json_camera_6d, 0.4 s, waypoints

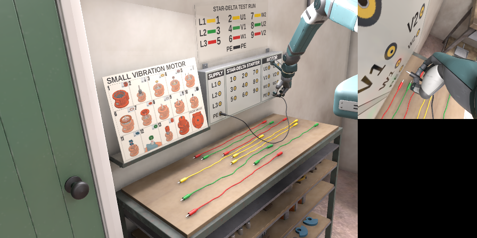R 519 -117 1576, -48 83 28, 70 17 69, 0, tips 17 35 106, 19 56 108, 6 45 63. Camera 1472, -9 -94 -33
{"arm": {"position": [0.519, -0.117, 1.576], "rotation": [-0.524, -0.530, 0.667, 0.702, 0.175, 0.690], "gripper": 0.000, "thumb": [0.017, 0.035, 0.106], "index": [0.019, 0.056, 0.108], "middle": [0.006, 0.045, 0.063]}}

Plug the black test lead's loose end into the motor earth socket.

{"arm": {"position": [0.510, -0.119, 1.586], "rotation": [-0.531, -0.508, 0.678, 0.701, 0.186, 0.688], "gripper": 0.000, "thumb": [0.018, 0.042, 0.103], "index": [0.020, 0.049, 0.104], "middle": [0.006, 0.045, 0.063]}}
